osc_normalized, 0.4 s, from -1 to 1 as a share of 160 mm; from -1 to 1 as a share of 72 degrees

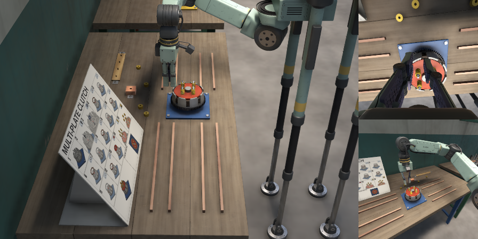R 607 256 129, 0 0 -100, -11 -99 0, 19. Base. Camera 535 1713 1052, 2 -80 -60, -100 -2 -1

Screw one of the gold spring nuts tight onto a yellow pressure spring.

[0.536, -0.025, -0.278, 0.000, -0.001, -0.093, 0.56, 0.000, 0.000, 0.000]
